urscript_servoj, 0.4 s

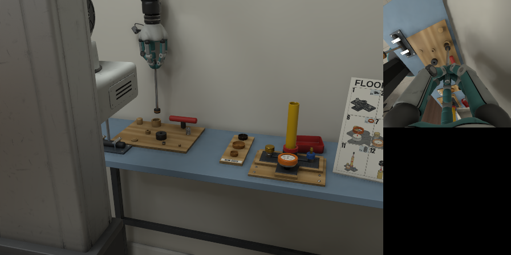R joints -6 58 61 0 61 86, 753 80 1020, 0 0 -100, 18 -98 0, 5, tips 0 -10 147, 10 -3 147, 7 9 147, -6 9 147, -9 -3 147. Torso joints 810. Base. Camera -592 -443 1356, 89 26 -38, 27 -96 -2
servoj([-0.1134, 1.0107, 1.0564, 0.0007, 1.0702, 1.5047])
rq_move(246)
set_thumb([0.000, -0.010, 0.147])
set_index([0.010, -0.003, 0.147])
set_middle([0.007, 0.009, 0.147])
set_ring([-0.006, 0.009, 0.147])
set_little([-0.009, -0.003, 0.147])
set_torso([0.810])
set_base([0.000, 0.000, 0.0000])

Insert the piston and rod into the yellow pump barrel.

servoj([0.0116, 0.8316, 1.2416, 0.0011, 1.0675, 1.3802])
rq_move(255)
set_thumb([0.000, 0.000, 0.141])
set_index([-0.002, 0.000, 0.139])
set_middle([-0.002, -0.002, 0.139])
set_ring([0.002, -0.002, 0.139])
set_little([0.003, 0.002, 0.139])
